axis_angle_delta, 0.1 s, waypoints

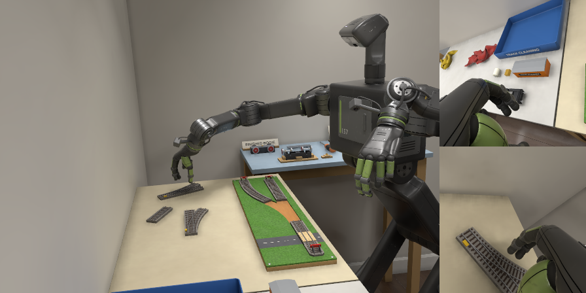R 583 -379 66, 0 1 -100, 41 -91 -1, 59, tips 15 10 125, 24 83 126, 7 84 125, -10 40 66, -21 39 60. L 351 377 222, -1 0 -100, -91 -41 1, 45, tips 15 -17 125, 24 -77 125, 7 -78 125, -10 -40 66, -21 -39 59. Base. Camera 985 1099 572, -34 -91 -25, -93 37 -7

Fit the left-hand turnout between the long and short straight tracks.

right position: 1.1 -1.7 -1.5; rotation: -0.01 0.02 -1.00 3.0; gripper: 6.0; thumb: 0.0 -0.1 0.0; index: 0.0 0.1 0.0; middle: 0.0 0.0 0.0; little: 0.0 0.0 0.0
left position: 0.0 0.0 0.0; rotation: 0.08 -0.61 -0.78 0.6; gripper: 4.5; thumb: 0.0 0.0 0.0; index: 0.0 0.1 0.0; middle: 0.0 0.1 0.0; ring: 0.0 0.0 -0.1; little: 0.0 -0.1 -0.1
base: 0.0 0.0 0.0
